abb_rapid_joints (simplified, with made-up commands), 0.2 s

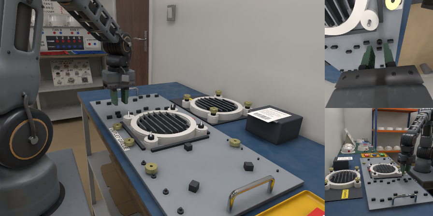R joints -39 8 116 0 56 125, 352 239 880, -1 0 -100, -100 -7 1, 25. Torso joints 361. Base. Camera 132 -475 1129, 45 82 -35, 88 -47 3
MoveAbsJ [-39.1,8.2,116.4,0.2,55.7,125.2], v10, fine, tool0;
g_MoveTo 24.9;
Set_torso [360.6];
Set_base [0.0,0.0,0.0];

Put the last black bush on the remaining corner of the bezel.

MoveAbsJ [-40.2,10.7,117.0,0.5,52.2,129.8], v150, fine, tool0;
Set_base [0.2,0.0,0.0];
